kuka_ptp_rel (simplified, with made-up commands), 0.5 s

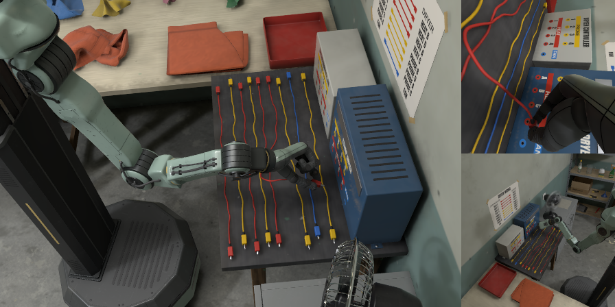R joints 9 19 107 31 -75 -93, 734 -10 89, 73 -24 -64, 31 95 -1, 0, tips 19 43 149, 21 70 150, 8 54 76, -14 51 67. Torso joints 592. Base. Camera 713 -761 1222, -16 58 -80, 98 17 -7

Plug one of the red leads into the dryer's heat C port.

PTP_REL {A1 1.78, A2 4.98, A3 -13.32, A4 16.45, A5 -6.27, A6 -20.55}
